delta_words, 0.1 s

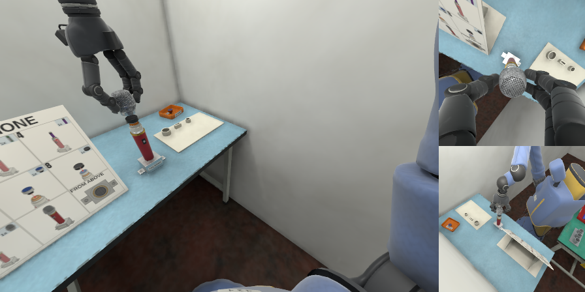R -271 167 396, 0 100 1, 20 -1 98, 45, tips 0 -35 176, 15 33 178, -15 34 178. Base. Camera 1195, 0 65 76, 100 0 0

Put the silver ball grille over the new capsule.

R right 2 down 4 near 3 tipaway 0 close 15t500520494i500484495m500485496
